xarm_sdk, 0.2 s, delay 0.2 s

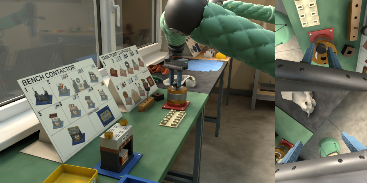R 756 -248 281, 0 1 -100, -32 -95 0, 110. L 724 182 131, 0 0 -100, 100 -10 0, 35. Camera 51 1209 474, 63 -71 -30, -75 -66 -1
right.set_servo_cartesian([755.9, -248.4, 280.6, -179.7, 0.3, -18.9])
right.set_gripper_position(850)
left.set_servo_cartesian([723.7, 181.8, 131.3, -179.8, 0.1, 84.5])
left.set_gripper_position(274)

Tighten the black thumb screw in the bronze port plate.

right.set_servo_cartesian([756.2, -248.2, 280.4, -179.8, 0.3, -18.9])
left.set_servo_cartesian([724.4, 182.3, 130.9, -179.9, 0.2, 85.2])
left.set_gripper_position(3)
